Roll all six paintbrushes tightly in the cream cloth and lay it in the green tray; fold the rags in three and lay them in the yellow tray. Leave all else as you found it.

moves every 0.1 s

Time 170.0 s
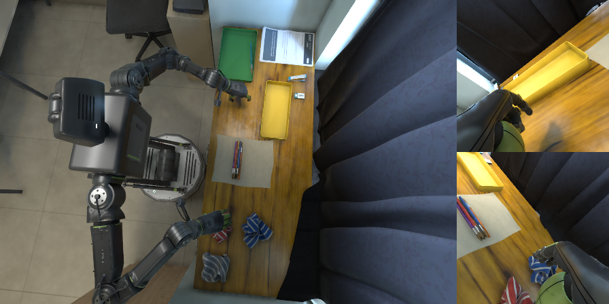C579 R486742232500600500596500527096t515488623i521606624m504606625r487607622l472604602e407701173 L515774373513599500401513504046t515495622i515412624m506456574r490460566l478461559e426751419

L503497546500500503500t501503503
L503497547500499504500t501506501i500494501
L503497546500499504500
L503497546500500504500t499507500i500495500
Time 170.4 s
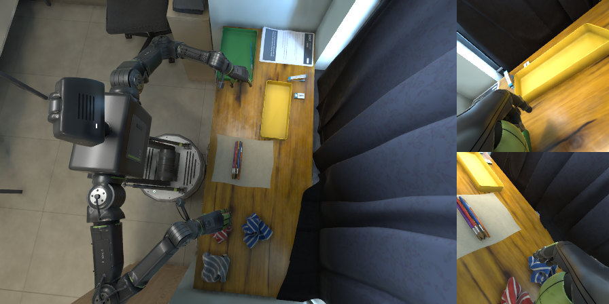C579 R486742232500600500596500527096t515488623i521606624m504606625r487607622l472604602e407701173 L516773395507600499400507503056t517502624i515404626m506456574r490460566l478461559e421742427

L503497546500500504500
L503497546500499503500t498505500i500495500
L503497545501499503500
L503498545501500504500t500505499i501495499
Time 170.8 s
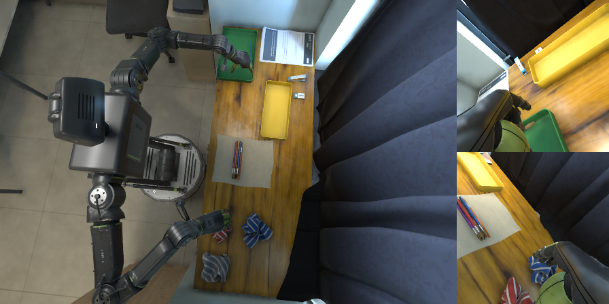C579 R486742232500600500596500527096t515488623i521606624m504606625r487607622l472604602e407701173 L517773413502600500400502502065t515508624i515399625m506456574r490460566l478461559e419734431

L503497546500500504500
L503500545500500503500t500504499i500496499
L503504545501499502500t500502499
L503509540501499502500
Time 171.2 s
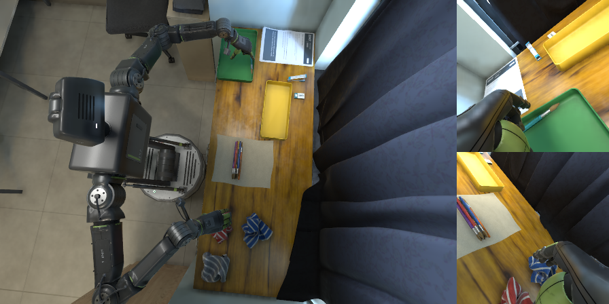C579 R486742232500600500596500527096t515488623i521606624m504606625r487607622l472604602e407701173 L519774435497600500400497502072t515512623i515395624m506456574r490460566l478461559e422731432

L502511533500500501500
L501510525
L501508518
L501505511
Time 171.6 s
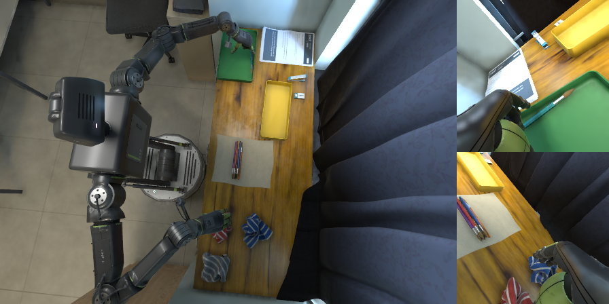C579 R486742232500600500596500527096t515488623i521606624m504606625r487607622l472604602e407701173 L520778445496600499400496502071t515512623i515395624m506456574r490460566l478461559e425733430

hold
hold
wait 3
L499498499
hold
